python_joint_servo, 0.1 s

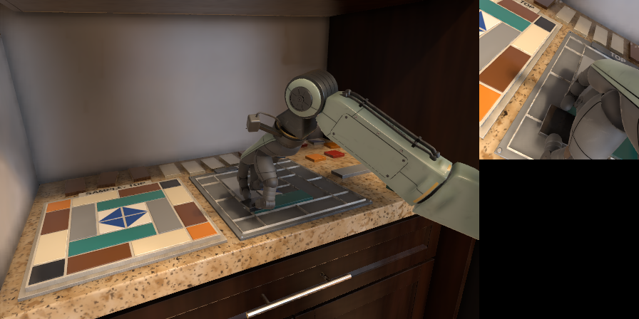R joints -26 -6 129 -8 -92 33, 455 183 36, -9 20 -98, 99 -10 -12, 26, tips 23 25 130, 23 85 131, 8 54 76, -13 52 68. Torso joints 732. Base. Camera -50 501 341, 82 -47 -32, -50 -86 -3
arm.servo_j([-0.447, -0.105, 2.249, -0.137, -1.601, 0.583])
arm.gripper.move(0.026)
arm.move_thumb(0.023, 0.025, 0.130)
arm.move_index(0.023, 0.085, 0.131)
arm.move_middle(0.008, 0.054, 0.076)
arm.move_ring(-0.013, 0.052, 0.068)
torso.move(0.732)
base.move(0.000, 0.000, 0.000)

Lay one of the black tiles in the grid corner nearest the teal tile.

arm.servo_j([-0.519, -0.114, 2.252, -0.161, -1.613, 0.640])
arm.gripper.move(0.011)
arm.move_thumb(0.023, 0.037, 0.126)
arm.move_index(0.024, 0.074, 0.126)
